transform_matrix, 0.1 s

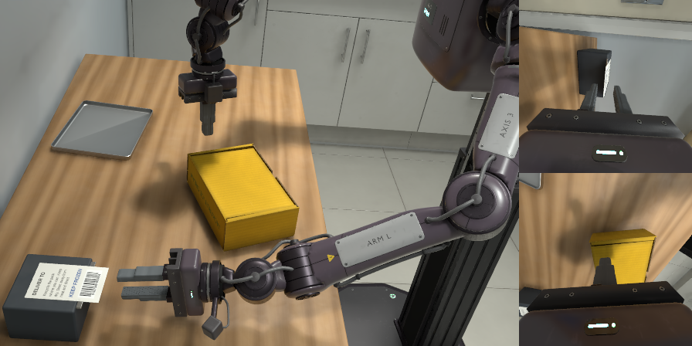R 569 -8 148, -3 10 -99, -95 -30 0, 0. L 707 370 82, 98 -11 -13, 13 -2 99, 30. Base. Camera 631 1021 784, -14 -80 -58, -99 11 10
right matrix: 0.298 -0.954 -0.034 0.569 -0.949 -0.300 0.101 -0.008 -0.107 0.002 -0.994 0.148; gripper: 0.000
left matrix: 0.112 0.132 0.985 0.707 0.994 -0.017 -0.110 0.370 0.002 0.991 -0.133 0.082; gripper: 0.030
base: 0.000 0.000 0.000

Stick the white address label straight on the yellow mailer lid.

right matrix: 0.298 -0.954 -0.034 0.568 -0.949 -0.300 0.101 -0.010 -0.107 0.002 -0.994 0.147
left matrix: 0.111 0.133 0.985 0.707 0.994 -0.016 -0.110 0.368 0.001 0.991 -0.134 0.083
